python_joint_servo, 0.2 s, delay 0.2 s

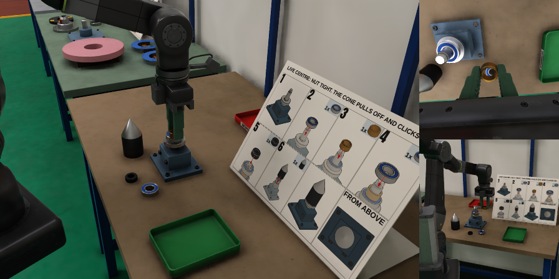R joints 32 22 88 0 70 -9, 394 -289 148, 0 0 -100, -39 -92 0, 26. Torso joints 391. Base. Camera -135 -875 595, 63 58 -51, 68 -74 0
arm.servo_j([0.562, 0.380, 1.532, -0.002, 1.227, -0.162])
arm.gripper.move(0.026)
torso.move(0.391)
base.move(0.000, 0.000, 0.000)

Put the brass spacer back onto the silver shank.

arm.servo_j([0.415, 0.368, 1.484, 0.003, 1.290, -0.017])
arm.gripper.move(0.000)
base.move(0.000, 0.000, -0.001)
